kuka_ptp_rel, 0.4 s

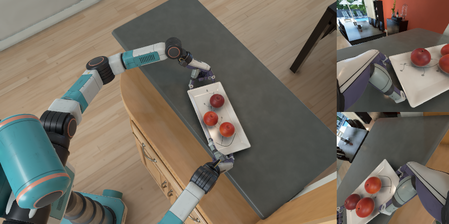R joints 76 -2 -75 61 -111 48 -71, 601 278 220, -15 91 -38, 79 -13 -60, 65, tips 15 -10 122, 16 103 119, 6 37 87, -9 32 79, -18 32 70. L joints 5 66 16 79 87 -61 19, 502 564 191, 25 -55 -80, -89 -45 3, 61, tips 17 9 122, 15 -97 120, 6 -37 87, -9 -31 79, -18 -32 71. Torso joints 522. Camera 467 -145 1374, -8 42 -90, 99 16 -1

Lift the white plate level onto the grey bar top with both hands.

R: PTP_REL {A1 2.70, A2 -5.18, A3 -5.71, A4 -12.61, A5 10.90, A6 -5.47, A7 -8.39}
R: GRIP(49.9)
L: PTP_REL {A1 10.73, A2 -1.80, A3 -8.93, A4 -8.61, A5 -0.37, A6 0.30, A7 -4.80}
L: GRIP(46.0)
L: SET_thumb({thumb_x -2.5, thumb_y 0.4, thumb_z 0.5})
SET_torso({t1 1.1})
